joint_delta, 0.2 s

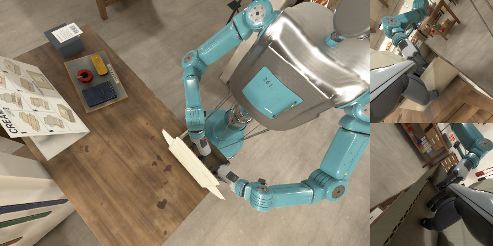R joints 42 21 -48 93 56 -66 -45, 486 -33 19, 25 1 -97, 7 100 3, 29, tips 15 24 125, 21 69 126, 4 68 125. L joints 49 33 -53 86 85 -61 -64, 489 94 24, 17 -14 -98, 5 99 -13, 4, tips 15 -38 123, 20 -56 123, 4 -57 123. Torso joints 361. Base. Camera 722 -53 822, -35 -14 -93, -71 69 16

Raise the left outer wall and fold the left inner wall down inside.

R499495492484492502496505t500500500i502512502m500500500 L534483457509419474585496t503474488i499515494m500508496 B500500500
